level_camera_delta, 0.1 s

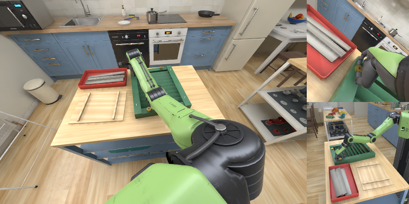R -155 488 653, 0 100 0, -29 0 96, 8, tips 13 32 107, 22 65 109, 6 44 72, -10 41 64. Base. Head -35 52. Camera 541, 0 79 62, 100 0 0

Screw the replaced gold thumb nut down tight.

R500501501500500500492t507503497i497494498m500500499r500500500 B500500500 E500500
